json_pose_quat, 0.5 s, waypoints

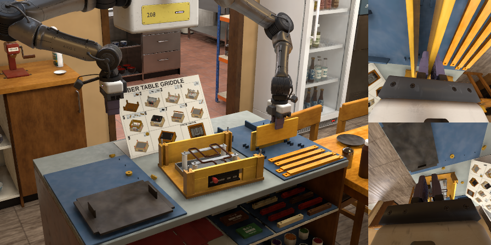R 341 -339 334, 0 -1 -100, -99 10 -1, 13. L 332 390 120, 0 0 -100, 100 -2 0, 10. Base. Camera 1614 -820 846, -80 47 -38, 51 86 0
{"right": {"position": [0.341, -0.339, 0.334], "rotation": [0.000, 0.670, -0.743, 0.004], "gripper": 0.013}, "left": {"position": [0.332, 0.390, 0.120], "rotation": [0.000, 0.716, 0.698, 0.002], "gripper": 0.010}, "base": [0.000, 0.000, 0.000]}

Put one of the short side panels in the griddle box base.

{"left": {"position": [0.341, 0.341, 0.185], "rotation": [0.001, 0.835, 0.551, 0.000], "gripper": 0.000}}
